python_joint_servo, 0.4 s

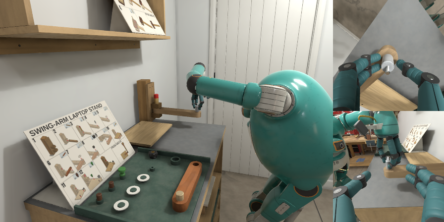R joints 49 56 -6 79 136 -92 18, 488 -229 177, -12 98 -17, 99 12 0, 70, tips 0 -44 145, 12 42 147, -12 43 147. L joints 114 19 -67 73 91 -99 35, 471 -106 143, 2 2 -100, -72 69 0, 30, tips 0 24 145, 12 -23 146, -12 -23 147. Torso joints 439. Base. Camera 39 1124 510, 45 -85 -29, -89 -46 -3
right.servo_j([0.850, 0.982, -0.101, 1.383, 2.378, -1.601, 0.307])
right.gripper.move(0.070)
right.move_thumb(0.000, -0.044, 0.145)
right.move_index(0.012, 0.042, 0.147)
right.move_middle(-0.012, 0.043, 0.147)
left.servo_j([1.994, 0.324, -1.169, 1.269, 1.597, -1.723, 0.606])
left.gripper.move(0.030)
left.move_thumb(0.000, 0.024, 0.145)
left.move_index(0.012, -0.023, 0.146)
left.move_middle(-0.012, -0.023, 0.147)
torso.move(0.439)
base.move(0.000, 0.000, 0.000)

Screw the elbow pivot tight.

right.move_index(0.012, 0.043, 0.147)
right.move_middle(-0.012, 0.043, 0.146)
left.servo_j([1.999, 0.328, -1.179, 1.269, 1.609, -1.706, 1.559])
left.move_index(0.012, -0.022, 0.146)
